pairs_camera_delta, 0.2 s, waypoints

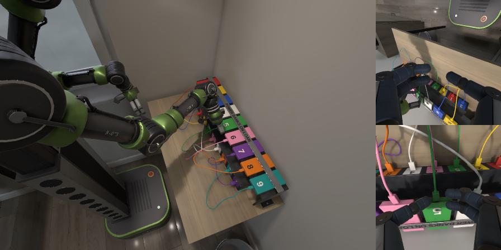R 154 7 935, 23 45 86, -37 -78 50, 24, tips 0 -21 129, 12 20 130, -12 19 131. L -230 -57 906, 40 81 42, -28 -33 90, 25, tips 0 22 129, 12 -21 130, -12 -21 131. Base. Camera 910, 1 -58 -82

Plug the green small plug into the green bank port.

R: position x=-3 y=-13 z=-18 rotation rx=-5.9 ry=-6.5 rz=+8.3 grip=+1 thumb thumb_x=+0 thumb_y=-1 thumb_z=+0 index index_x=+0 index_y=+1 index_z=+0 middle middle_x=+0 middle_y=+1 middle_z=+0 | L: position x=+0 y=+0 z=+0 thumb thumb_x=+0 thumb_y=+0 thumb_z=+0 index index_x=+0 index_y=+0 index_z=+0 middle middle_x=+0 middle_y=+1 middle_z=+0 | base forward=+0 left=+0 turn_left=+0.0
